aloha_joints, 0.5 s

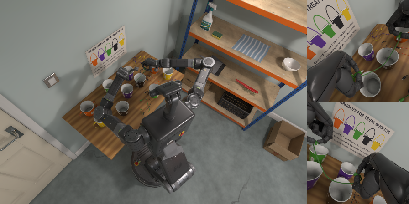R joints 113 66 -115 116 55 -29 60, 529 -212 1044, 30 28 -91, 89 26 37, 0, tips 18 36 107, 19 55 108, 7 45 63, -10 42 56, -22 42 51. L joints 72 12 -53 94 46 -90 50, 526 -42 1042, -6 -17 -98, -96 28 0, 0, tips 18 -35 106, 19 -54 108, 7 -45 62, -10 -43 56, -22 -42 51. Torso joints 300. Base. Camera -264 384 2143, 38 -36 -85, -60 -80 7
[1.254, 0.208, -0.928, 1.637, 0.804, -1.578, 0.871, 0.00, 0.018, -0.035, 0.106, 0.019, -0.054, 0.108, 0.007, -0.045, 0.062, -0.010, -0.043, 0.056, -0.022, -0.042, 0.051, 1.974, 1.146, -2.010, 2.022, 0.953, -0.513, 1.039, 0.00, 0.018, 0.036, 0.107, 0.019, 0.055, 0.108, 0.007, 0.045, 0.063, -0.010, 0.042, 0.056, -0.022, 0.042, 0.051, 0.300, 0.000, 0.000, 0.000]

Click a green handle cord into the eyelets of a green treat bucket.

[1.253, 0.210, -0.927, 1.641, 0.804, -1.579, 0.872, 0.00, 0.019, -0.048, 0.100, 0.023, -0.039, 0.096, 0.007, -0.045, 0.062, -0.011, -0.043, 0.055, -0.021, -0.041, 0.052, 1.975, 1.147, -2.009, 2.025, 0.951, -0.515, 1.041, 0.00, 0.020, 0.050, 0.099, 0.021, 0.041, 0.099, 0.007, 0.045, 0.064, -0.010, 0.042, 0.057, -0.021, 0.042, 0.051, 0.300, 0.000, 0.000, 0.000]
